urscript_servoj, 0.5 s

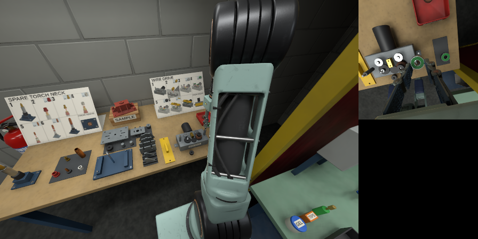R joints 9 18 -21 109 7 54 -36, 424 -204 990, 1 -1 -100, 3 -100 1, 35. Torso joints 335. Base. Camera 0 110 1477, 71 -22 -67, -29 -96 0
servoj([0.1645, 0.3062, -0.3654, 1.8989, 0.1298, 0.9482, -0.6230])
rq_move(191)
set_torso([0.335])
set_base([0.000, 0.000, 0.0000])

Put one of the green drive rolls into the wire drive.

servoj([-0.0261, 0.1877, -0.2934, 2.0987, 0.0748, 0.8620, -0.3545])
rq_move(254)
set_base([0.000, 0.000, -0.0001])
